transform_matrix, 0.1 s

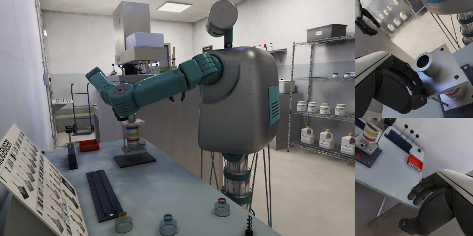R 421 -128 257, 0 0 -100, 71 71 0, 38, tips 14 20 124, 24 73 125, 7 73 125. L 468 268 207, 0 0 -100, 23 97 0, 18, tips 16 -30 124, 24 -63 125, 6 -63 125. Base. Camera -372 1018 393, 56 -81 -18, -82 -57 -3
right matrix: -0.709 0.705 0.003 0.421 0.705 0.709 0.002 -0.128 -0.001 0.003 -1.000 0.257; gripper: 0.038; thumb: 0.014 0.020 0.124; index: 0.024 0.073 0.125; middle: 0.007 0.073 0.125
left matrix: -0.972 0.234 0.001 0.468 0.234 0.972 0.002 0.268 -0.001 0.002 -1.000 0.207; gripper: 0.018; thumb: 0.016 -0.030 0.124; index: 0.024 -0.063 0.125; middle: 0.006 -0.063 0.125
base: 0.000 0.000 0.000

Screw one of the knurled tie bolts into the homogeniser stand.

right matrix: -0.709 0.705 0.003 0.421 0.705 0.709 0.003 -0.128 0.000 0.004 -1.000 0.258; thumb: 0.015 0.020 0.124
left matrix: -0.991 0.131 0.001 0.469 0.131 0.991 0.002 0.268 -0.001 0.002 -1.000 0.208; gripper: 0.020; thumb: 0.016 -0.029 0.124; index: 0.023 -0.065 0.125; middle: 0.006 -0.065 0.125
